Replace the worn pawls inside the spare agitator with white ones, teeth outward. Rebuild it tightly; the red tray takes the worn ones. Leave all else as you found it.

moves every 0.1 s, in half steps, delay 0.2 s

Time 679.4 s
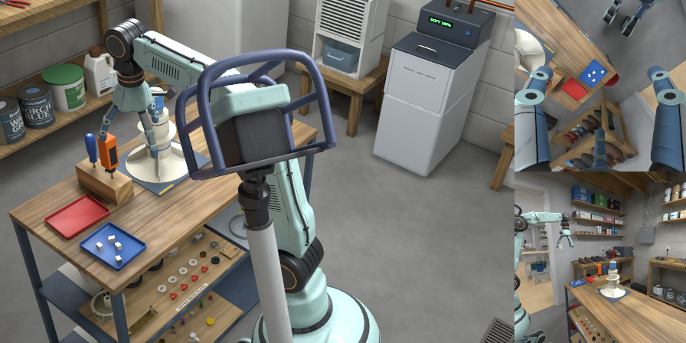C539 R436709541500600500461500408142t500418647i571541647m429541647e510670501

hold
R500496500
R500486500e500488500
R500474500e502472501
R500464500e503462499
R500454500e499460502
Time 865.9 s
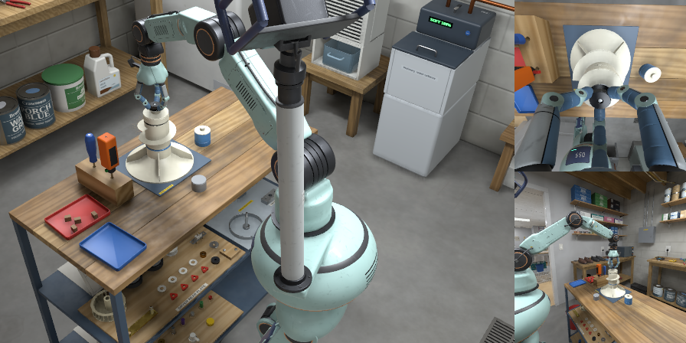C539 R428756649500600500595500530025t500479646i518510646m481510646e484665588

R500496500500602500500t500499500i501501500m499500500
R500496500500562500500t500497500i502502500m497501500
R500496500500520500500t500495500i503503500m495502500
Rt500493500i506504500m494503500
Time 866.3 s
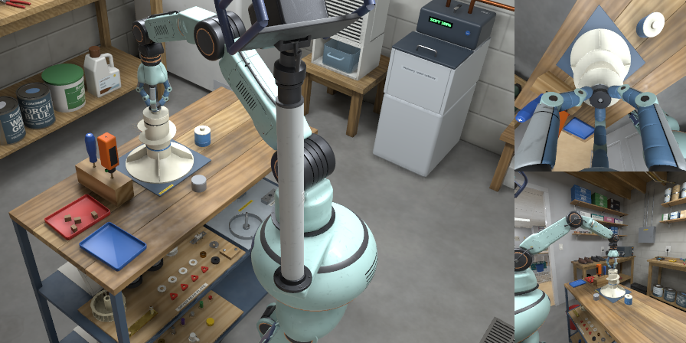C539 R428755649500600500587500451028t500479646i519511647m481511646e484664588

Ri505503500m496503500
R501502498500500500500
Ri501500500m500501500
R500500500500476500500
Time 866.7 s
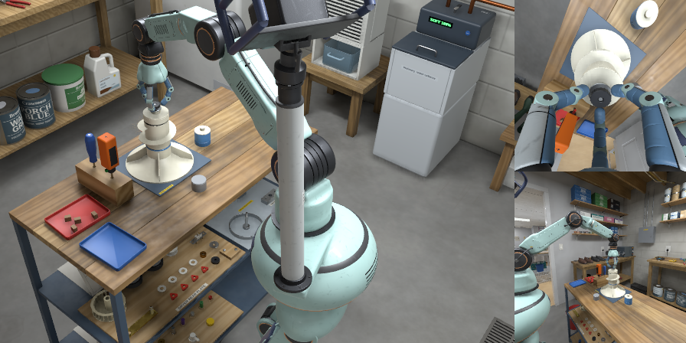C539 R428755649500600500583500444040t500472646i524514647m475514647e484664587

R500500500500430500500
R500500500500400500500
R500500500500392500500
R500500500500392500500
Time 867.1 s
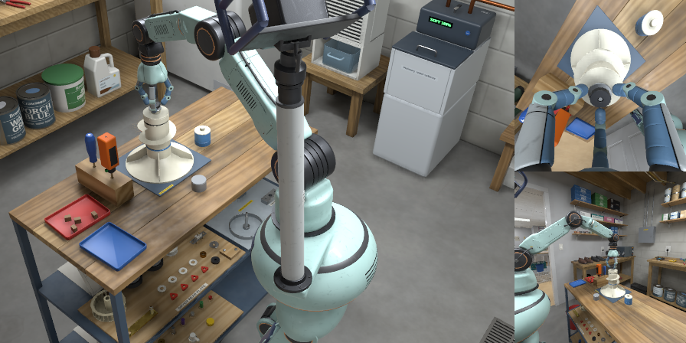C539 R428755648500600500594500466042t500471646i525514647m475515646e484664587

R500500500502392501500
R500500500502390501500
R500500500500390500500
R500500500500392500500
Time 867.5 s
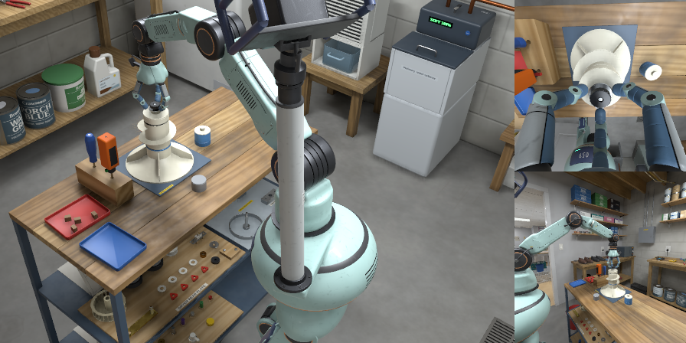C539 R428755648500600500589500546042t500471646i525514647m475515646e484664587

R499500502500392500500
R500500500500392500500
R500500500500390500500
R500500500500390500500
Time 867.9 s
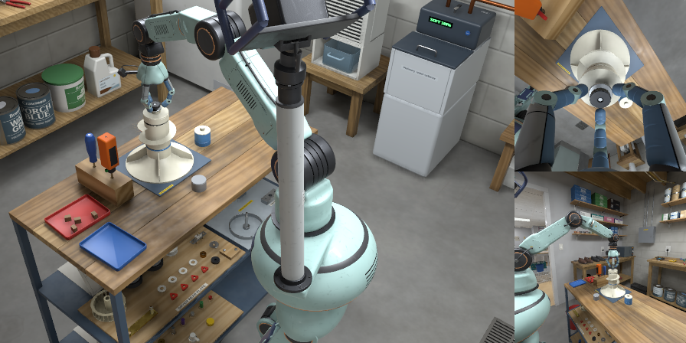C539 R428755648500600500526500597042t500471646i525514647m475515646e484664587

R500500500500390500500
R500500500500390500500
R500500500500390500500
R500500500500392500500
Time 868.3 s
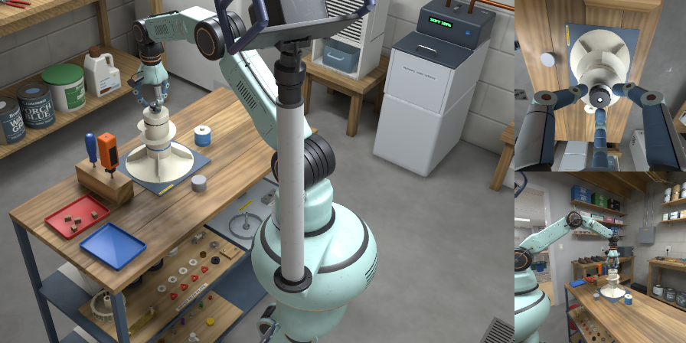C539 R428755648500600500446500584042t500471646i525514647m475515646e484664587

R500500500502392501500
R500500500502392501500
R500498500501390498500
R500500500501392498500
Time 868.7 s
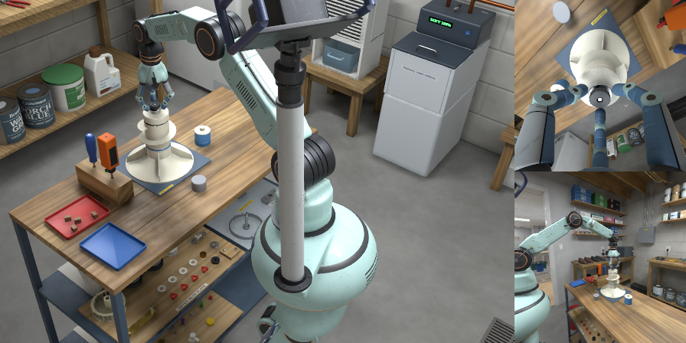C539 R428755648500600500401500516042t500471646i525514647m475515646e484664587

R500500500500392500500
R500500500500390500500
R500500500500390500500
R500500500500390500500
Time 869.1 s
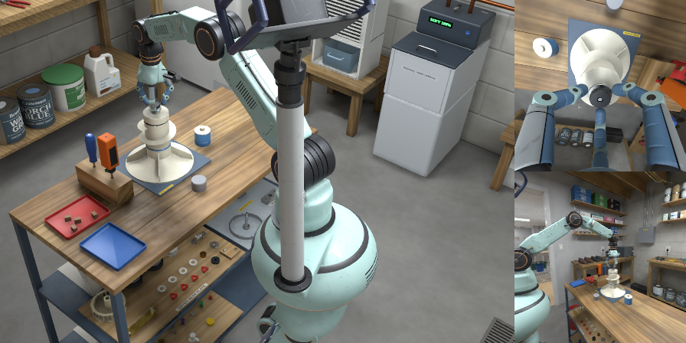C539 R428755648500600500422500438042t500471646i525514647m475515646e484664587

R500500500500390500500
R500500500500392500500t500505500i495498500m504498500
R500500500502392501500
R500500500502416501500t500505500i495497500m504498500
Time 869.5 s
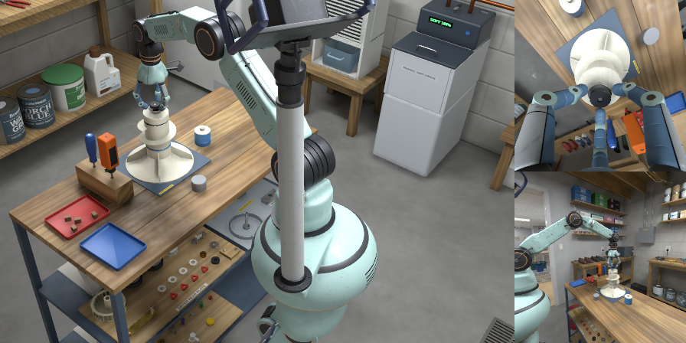C539 R428755648500600500494500400042t500471646i525514647m475515646e484664588

R500500500500460500500t500505500i495497500m504497500
R500500500t500504500m504497500
Rt500502499i496498498m503498499
Rt500508496i488493494m511494495
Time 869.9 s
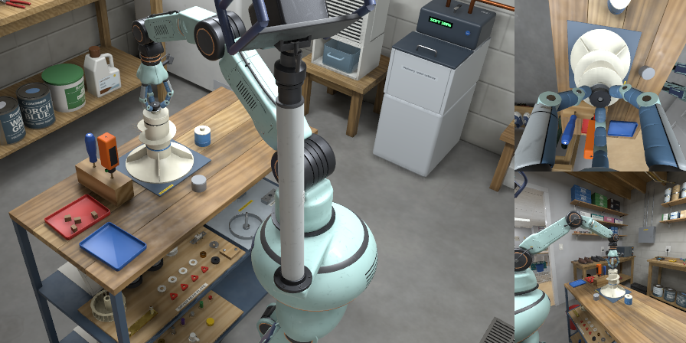C539 R428755648500600500551500414031t500477646i520512647m479512647e484664587

Rt500514493i482489489m517490490
Rt500515493i481489489m518490490
R500500500i481489489m518490490
hold
hold
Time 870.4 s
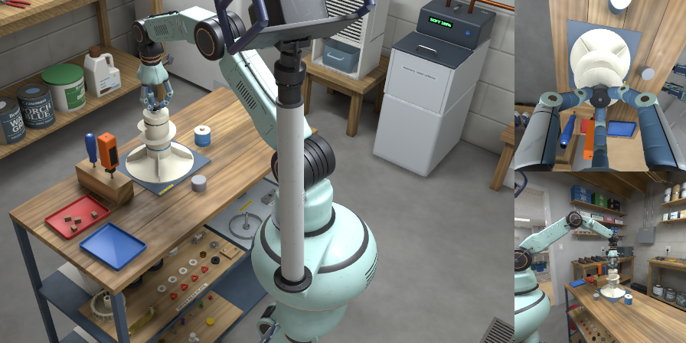C539 R428755648500600500551500414025t500479645i518510646m482510646e484664587

R500500500500544500500
R500500500500586500500
R500500500500600500500t500515493i479488488m519488489
R500500500500602500500t500518492i477487486m522487487
R500500500500604500500t500520490i474485483m524485484
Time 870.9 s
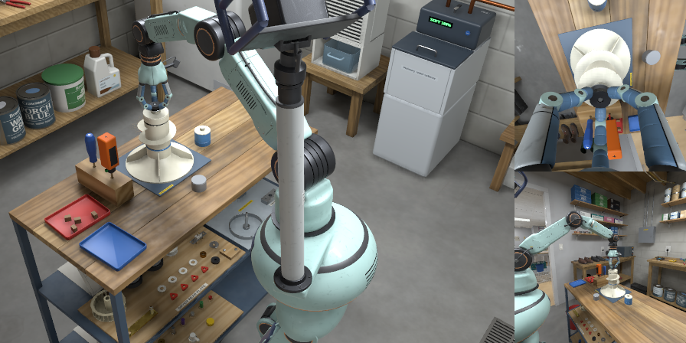C539 R428755648500600500512500401025t500479645i518510646m482511645e484664587

R500500500500602500500t500521489i473485482m525484483
R500498500500602500500
R500498500500604500500
R500500500499602502500
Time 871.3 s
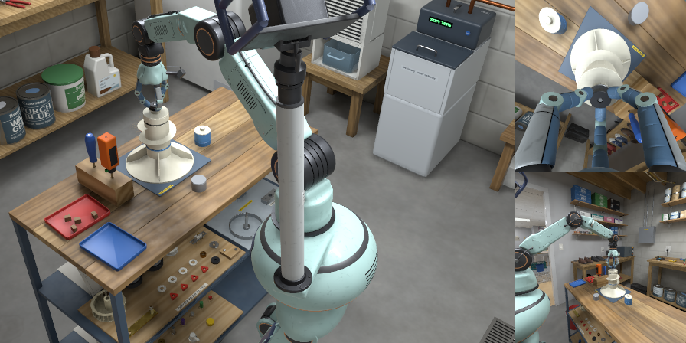C539 R428755648500600500438500422024t500480645i518510646m483511645e484664587

R500498500499602502500
R500498500498604499500
R500498500498602499500
R500498500500602500500
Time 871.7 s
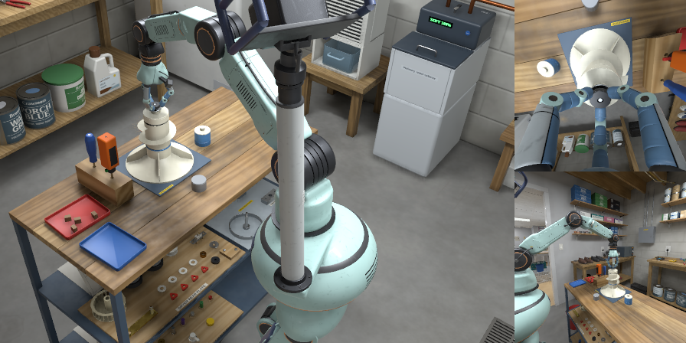C539 R428755648500600500401500489024t500480645i518510646m483511645e484664587

R500498500500602500500
R500498500500602500500
R500498500500604500500
R500498500500602500500
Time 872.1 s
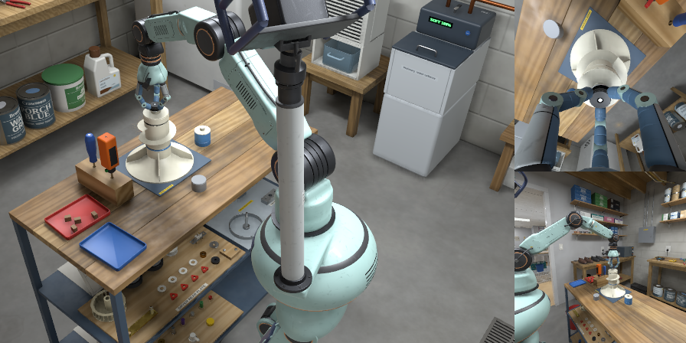C539 R428756648500600500422501562024t500480645i518510646m483510645e484665588

R500498500500602500500
R500498500502604501500
R500498500502602501500
R500498500500602500500
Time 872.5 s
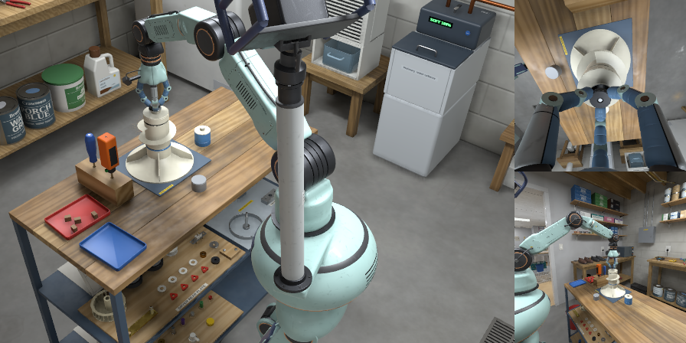C539 R428756648500600500489500599024t500480645i518510646m483510645e484665588

R500498500500602500500
R500498500500604500500t500515493i479490488m518487489
R500498500500602500500t500514493i480491489m516488490
R499498502500604500500m516487490
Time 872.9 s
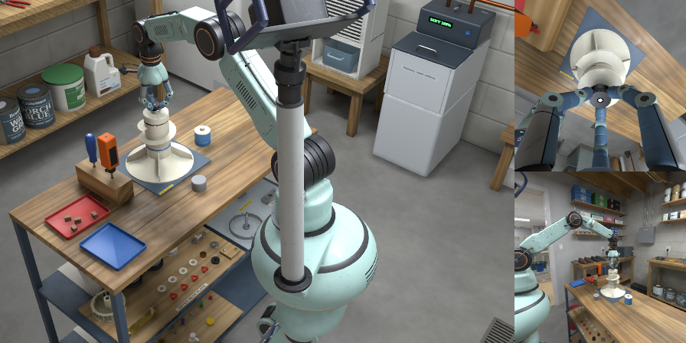C539 R428756648500600500562500578024t500480645i518509646m483511645e484664587

R500498500500604500500t500515493i478491488m517486489
R500498500500604500500t500518491i475490486m519484487
R499498502500596500500t500520490i472489484m521482485
R499498502500560500500t500521489i470490482m521480484
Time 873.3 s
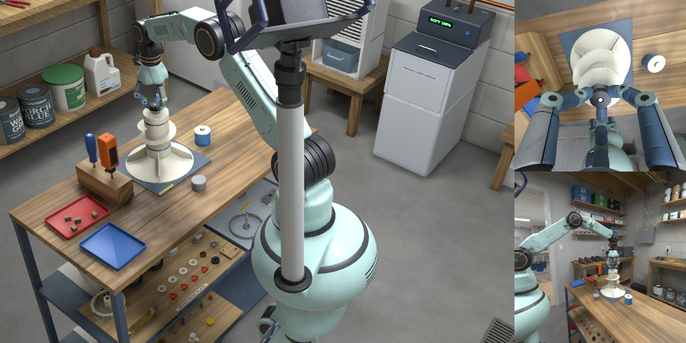C539 R428756648500600500599500511025t500480645i519508646m484512645e484664587

R502498501500522500500i469491482m520478483
Ri470494483m520475483
hold
R499498497500508500500i470496483m519474483
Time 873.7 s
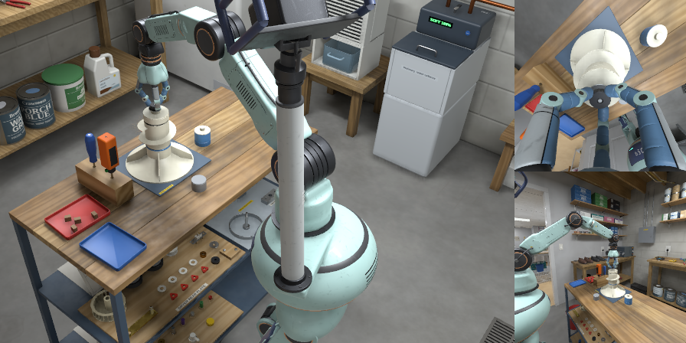C539 R428756649500600500597500475024t500480645i519505645m485515645e484665588

R499498497500544500500
R501498498500576500500t501521489i469497483m519473483
R499498497500558500500t501521489i468498483m518471482
R499498497500524500500
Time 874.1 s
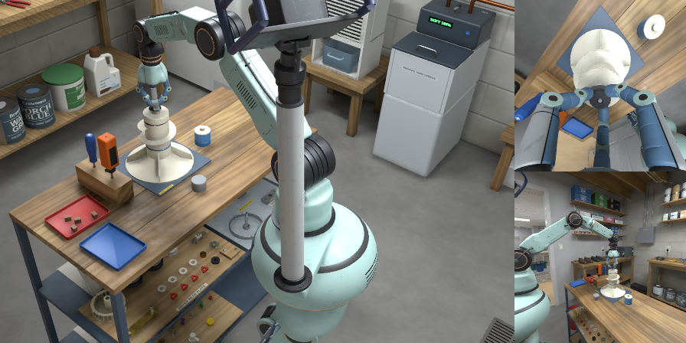C539 R428756649500600500589500455024t500480645i519504645m485515645e484664588

Rt501521489i468501484m516469482
hold
Rt501516492i475499488m515476487
Rt500506498i492499497m506493497
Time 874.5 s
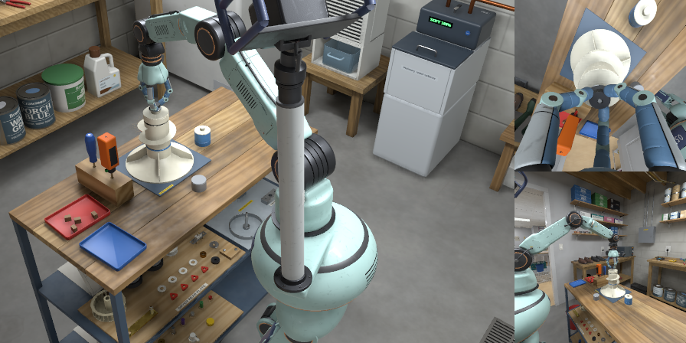C539 R428756649500600500580500440024t500480645i518504645m485516645e484664588

Rt500499500i501500500m499500500
Rt500497500i502502500m497501500
Rt500495500i503503500m495501500
Rt500489500i509510500m488502500
Ri510511501m489501501
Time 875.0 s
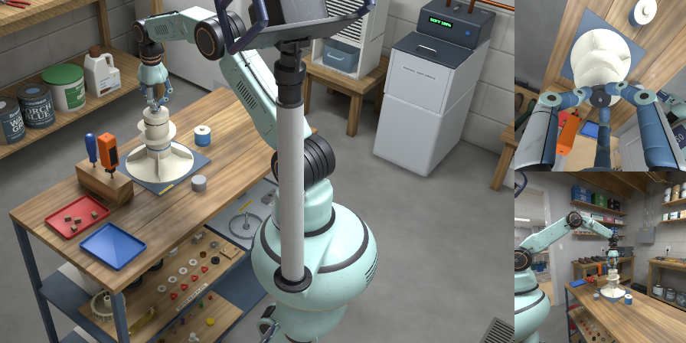C539 R428755649500600500580500440030t500477646i522504646m484517645e484664587

Rt500494501i506510501m492499501
Ri501505501
Rm498499500
R500498500
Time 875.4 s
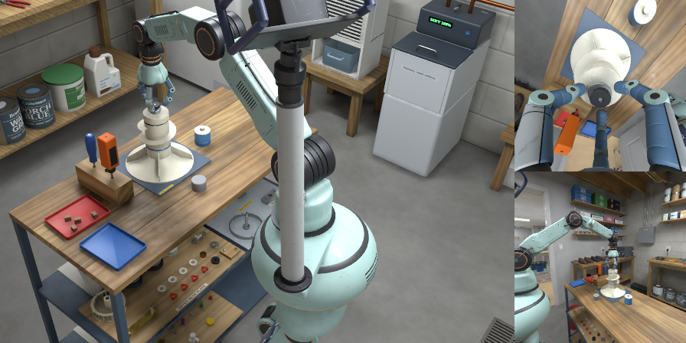C539 R428755648500600500579500439050t500467646i530515646m473518646e484664587

R500484500i499500500
R503470499t500494500i504503500m494503501
R516456487t500491500i507505500m492504501
R534452471
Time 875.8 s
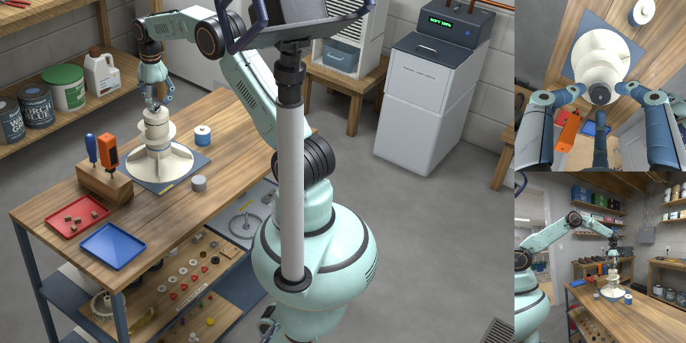C539 R428753648500600500579500439050t500467647i529516647m472517646e484664587

R558470451500498500500m496502500
R575498439501496498500
R572534440501494498500
R564566447498494499500
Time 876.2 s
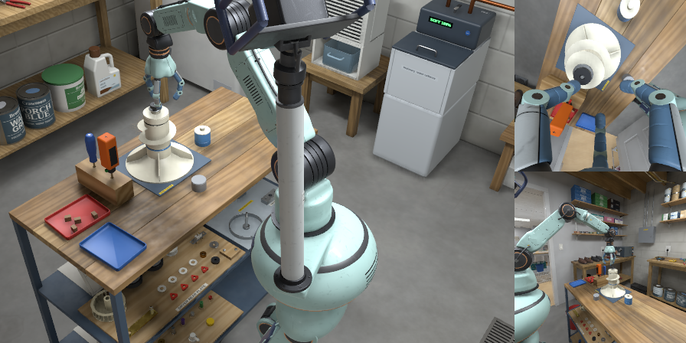C539 R437746640499600500580501440067t500459647i536521647m464521647e491653581

R551586457
R545596463498498499500
R538600467500496500500
R534602471
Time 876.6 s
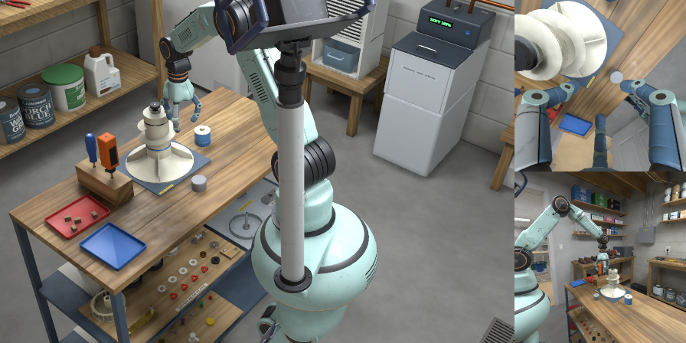C539 R451761629500600500582500443067t500458647i536521647m464521647e496646575

R533602473500498500500
R533602473501496498500
R530594476
R524582480500498500500
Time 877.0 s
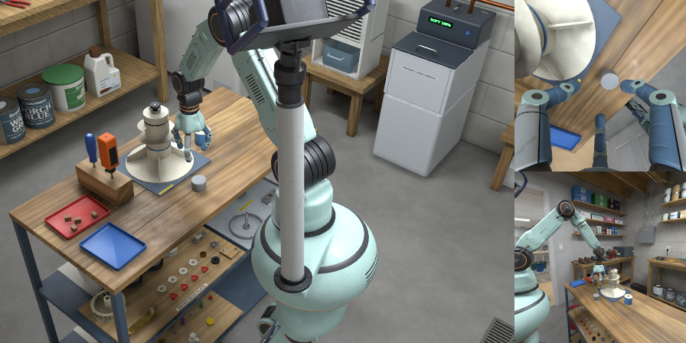C539 R459784623500600500583500445067t500458647i536521647m464521647e493651580

R516564487
R509540493
R503520497
hold
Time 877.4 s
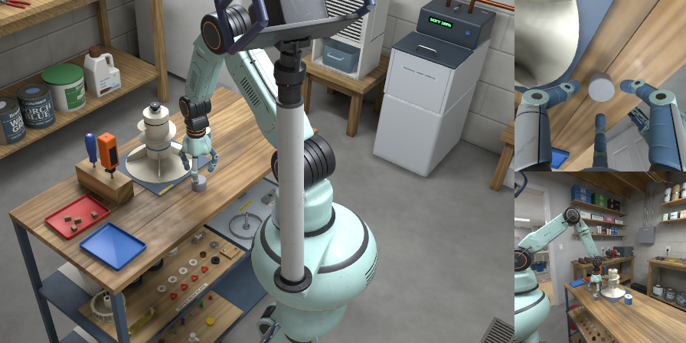C539 R463800619501600500584499446067t500458647i536521647m464521647e488659586

hold
hold
hold
R501516498
R501530498t500501500i499499500m501499500
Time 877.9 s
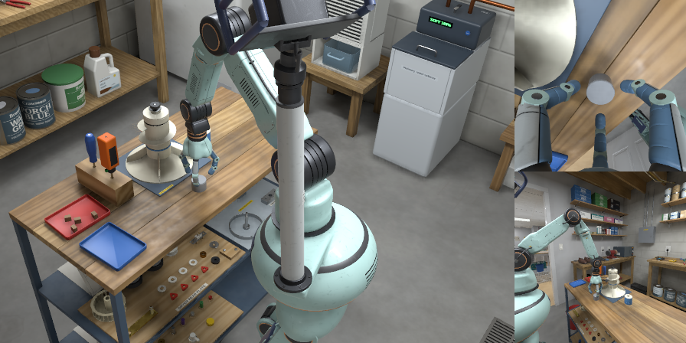C539 R464802619500600500584500446067t500458647i536521647m464521647e487661587

R498532499t500505499i494497499m506496499
R498528499t500503500i497498500m503498500
R501518498t500506499i493496499m507496499
Rt500500501i501500500m499501500
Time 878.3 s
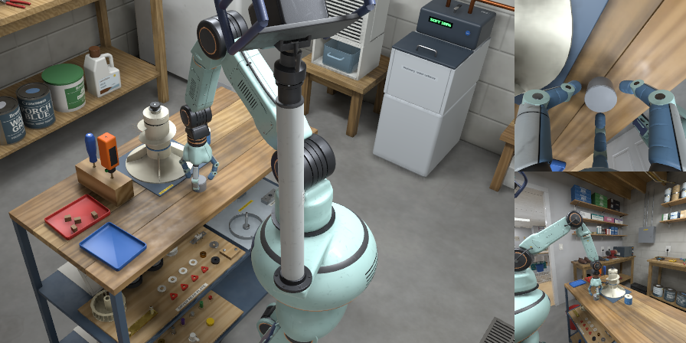C539 R464808618500600500584500446061t500461646i533520646m467519647e485664589

Rt500499500m499501500
Rt500505500i497498500m504498500
Rt500511500i491495500m509495500
Rt500504499i496498499m504497499
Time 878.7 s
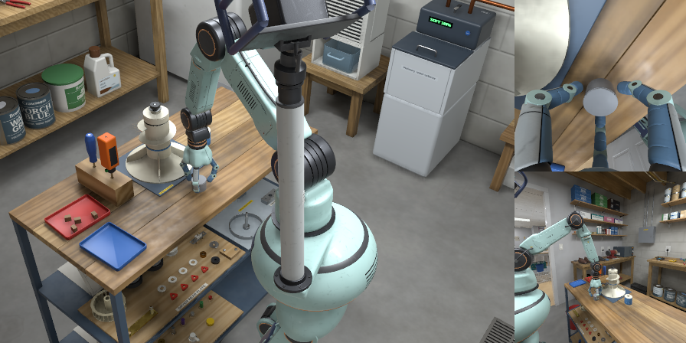C539 R464809618500600500584500446059t500462647i532519646m468519646e484666590

Rt500503500i498499500m503498500
Rt500504499i496498499m504498499
Rt500510498i489494497m511494497
Rt500514495i483490493m517490493
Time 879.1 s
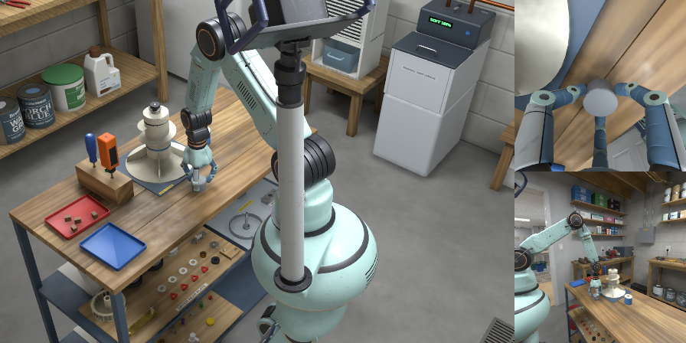C539 R464809618500600500584500446047t500469646i528516646m473515646e485666590

Rm517490493
hold
hold
R499484502
R497464503
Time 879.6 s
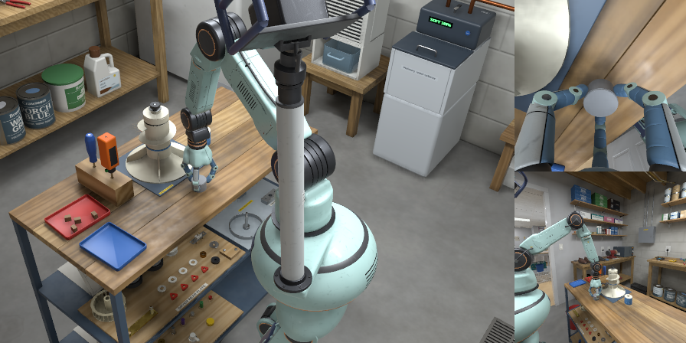C539 R464809618500600500584500446042t500472646i526515646m474515646e485666590

R490440509
R480420515
R475406522
R472396525
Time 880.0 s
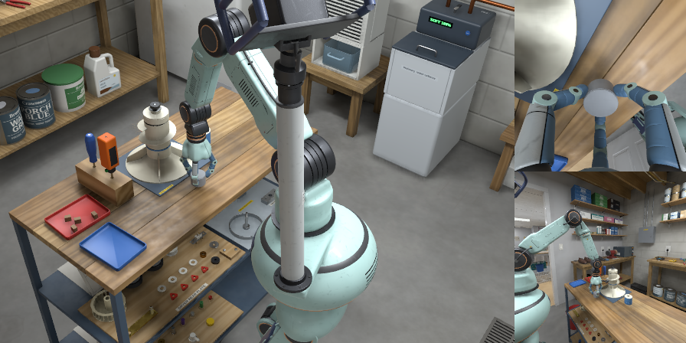C539 R463801619500600500584500446042t500472646i526515646m474515646e487661587

R470394524
R468394523
R467394525
R466394529
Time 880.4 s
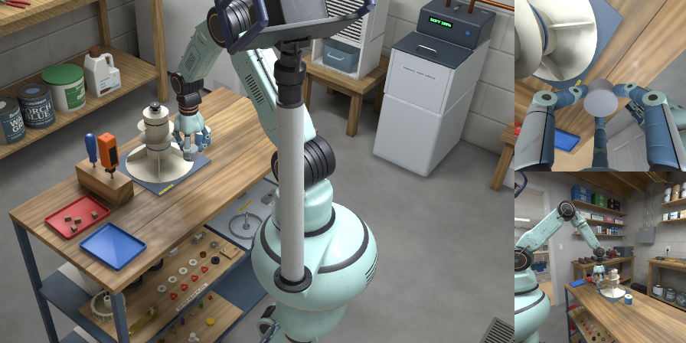C539 R456779624500600500584500446042t500472646i526515646m474515646e493651579

R462400533
R455404539
R443422547
R432442556
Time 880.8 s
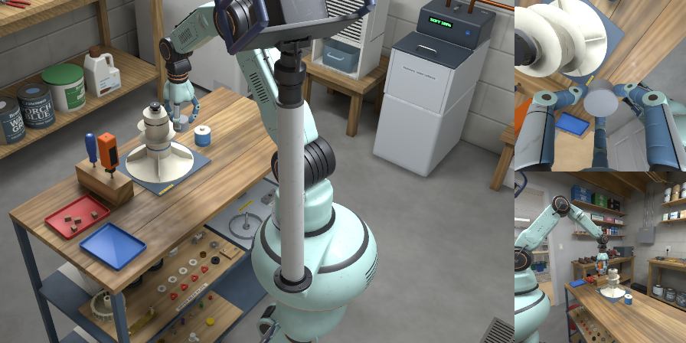C539 R449756631500600500584500446042t500472646i526515646m474515646e497646575

R428476560
R432506558
R451522542
R473524523
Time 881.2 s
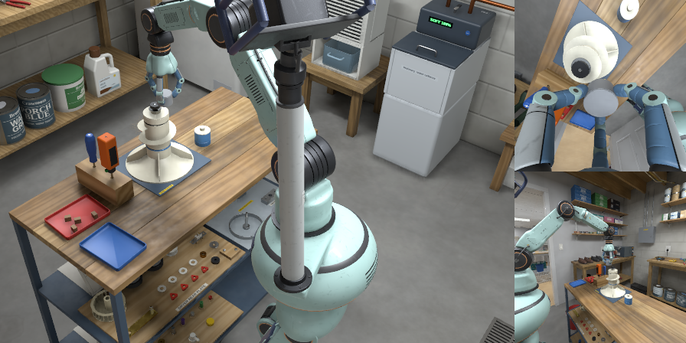C539 R435742642501600500584499446042t500472646i526515646m474515646e490653580

R490516509m517492493
hold
hold
hold
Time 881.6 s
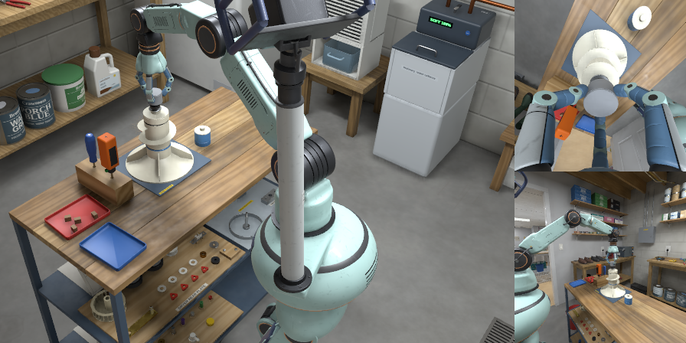C539 R428747648501600500584499446042t500472646i526515646m474515646e485662586

hold
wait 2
R497510501
R497518501
R499524502
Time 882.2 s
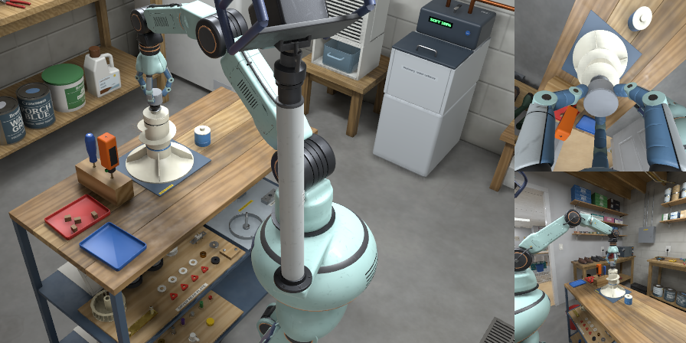C539 R428747648500600500584500446042t500472646i526515646m475515646e485662586

R499524502
R500526500
R500526500
R500522500
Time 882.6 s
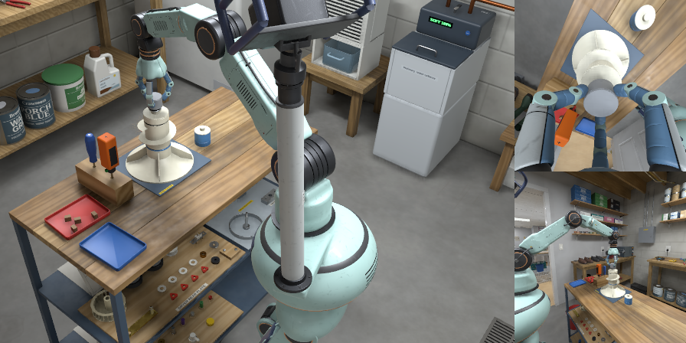C539 R427751649500600500584500446042t500472646i526515646m475515646e484664587

R500516500
R500508500
hold
hold
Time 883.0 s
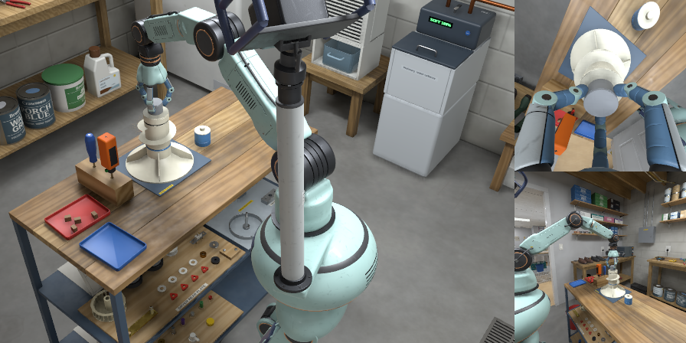C539 R427756649500600500584500446042t500472646i526515646m475515646e483665588

Rt500506498i492495497m509495497
Rt500501500i499500500m501500500
Rt500498500i502501500m498501500
Rt500496500i503502500m497502500
R500502500t500489500i509505500m491505500
Rt500488500i510505500m490505500
Rt500492500i506503500m493504500
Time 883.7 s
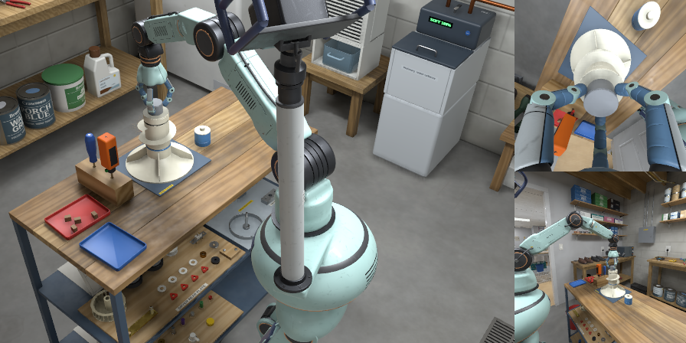C539 R427756649500600500584500446049t500468646i529517646m472516646e483665588

hold
hold
hold
R500492500
R500478500
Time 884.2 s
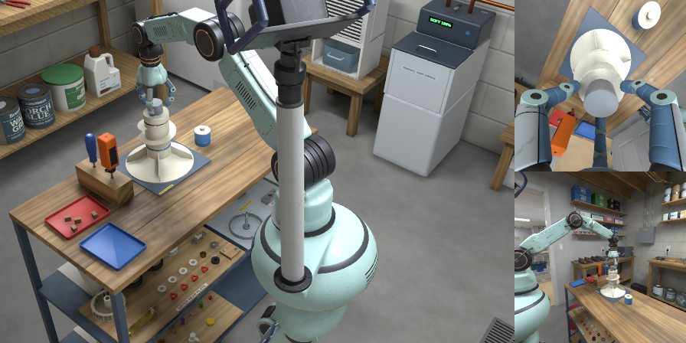C539 R427757649500600500584500446067t500458646i536521646m464521646e483665588

R504466502
R508458508
R525460524t500494500i506503500m495503500
R549472547
